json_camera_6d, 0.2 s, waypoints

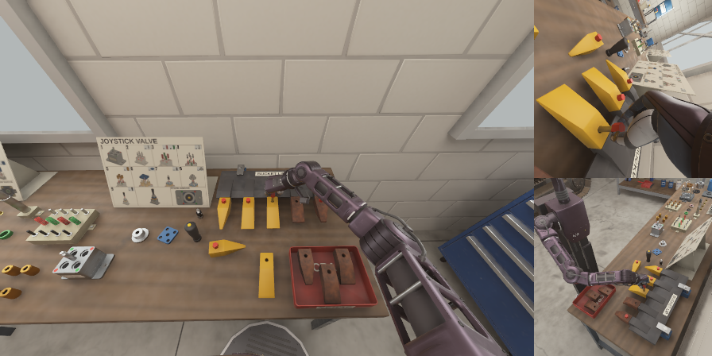R 23 63 686, -1 40 92, -100 0 -2, 5, tips 13 26 105, 14 52 105, 5 37 56, -8 35 50, -18 34 45. Base. Camera 651, 0 -70 -71
{"arm": {"position": [0.023, 0.063, 0.686], "rotation": [0.006, 0.917, -0.399, -1.000, 0.000, -0.016], "gripper": 0.005, "thumb": [0.013, 0.026, 0.105], "index": [0.014, 0.052, 0.105], "middle": [0.005, 0.037, 0.056], "ring": [-0.008, 0.035, 0.050], "little": [-0.018, 0.034, 0.045]}, "base": [0.000, 0.000, 0.000]}

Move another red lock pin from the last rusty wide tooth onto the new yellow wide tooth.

{"arm": {"position": [0.022, 0.066, 0.686], "rotation": [0.007, 0.917, -0.398, -1.000, 0.000, -0.016], "gripper": 0.000, "thumb": [0.014, 0.033, 0.104], "index": [0.014, 0.046, 0.104], "middle": [0.005, 0.037, 0.056], "ring": [-0.008, 0.035, 0.050], "little": [-0.018, 0.034, 0.045]}, "base": [0.000, 0.000, 0.000]}
